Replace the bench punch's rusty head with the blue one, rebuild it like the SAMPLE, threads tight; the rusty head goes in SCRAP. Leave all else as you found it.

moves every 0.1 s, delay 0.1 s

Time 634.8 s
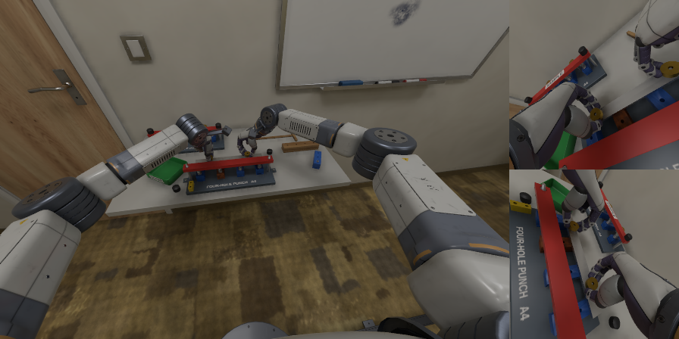C544 R490616394500600499413501550019t516530624i523564625m506563624r490542556l478541552e568561325 L450616388500600501525501403019t513471624i524437625m506437624r490459557l478458551e404574297 E491544

R499500501500462500500t500517495i499492498m500493498r500501500 L500500501500462500500t504487496i499506498m500504498
R499500500500477501500t500504499i500498499m500498499r501499500l500499501 L500499501499476501500t501497500i500502500m500501500e523495510
R499500500500490500500t500499500i500501500m500502500 L500499501499490501500t500501500i500498500m500498500
R500499500t499497500i500504500m500504500r500499500 L500499501499497500500t500503500i500496500m500496500
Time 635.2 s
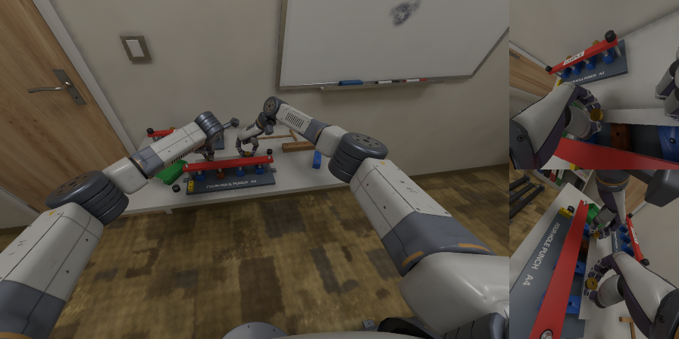C544 R489616394500600500400500510021t517529624i524565625m506564624r490542556l478541552e556565326 L450616388500600501562501422021t512472624i524436625m506437624r490459557l478458551e415573301 E491544

Rt499494500i500506500m500506500r500499501 L500499500t501505500i500493500m500494500r500500501l500501501
R500498500t498494500i500506501m500506501r500500503l501499504 L500498500t502505500m500493501r500501504l501502503
R500499500500506500500i500503501m500504501r500499503l501499503 L500499500500505500500t502504500m500496501l500501502
R500499500500521500500t499499500r500499507e529495498 L500499500500521500500t502501500r500501506l501501505
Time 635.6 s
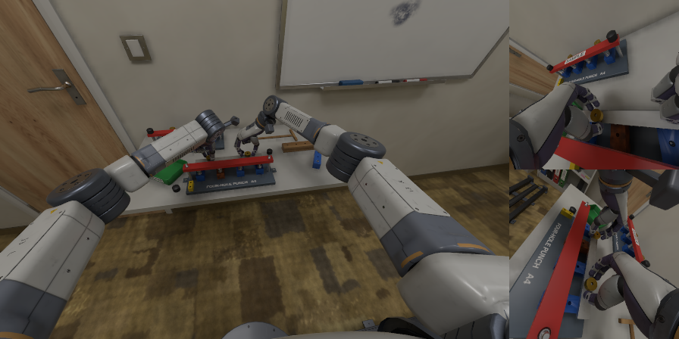C544 R489615394500600500400500509033t516523624i524571625m506570625r491541558l478540554e555565326 L450615388500600500563500423033t514477624i524430625m506430625r490459559l478460553e416572301 E491544

R501500499500535500500l500500502 L499500499500535501500i500499500
R500499499500540500500 L499500499500540500500r500500504l500500503
R499500499500540501500r499500502 L500500500500540500500l500500502e474498488
R499501500500538501500r499500502l500500502 L500501500500539500500r500500502
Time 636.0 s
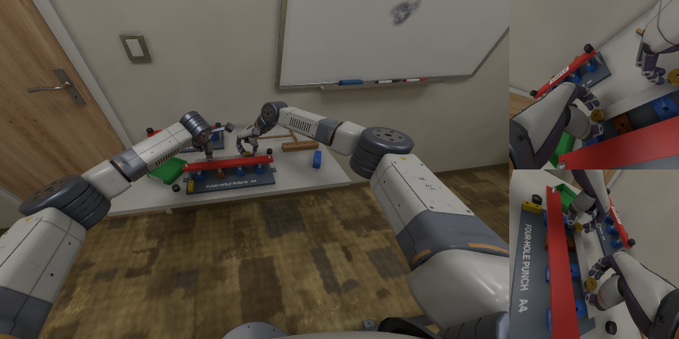C544 R489615395501600500415501553034t515522624i524571626m506571625r491540564l478540556e567561326 L450615388500600500522500402034t515478624i524429625m506429625r490460565l478460557e406573298 E491544

R500501500500539501500e503488500 L499501500500539500500e487499494
R500500500500540500500r500500501 L499502500499540499500l501500501
R500501500500542500500l501500501 L499501500500541499500
R499501500500543500500 L499501500500542500500l500501501
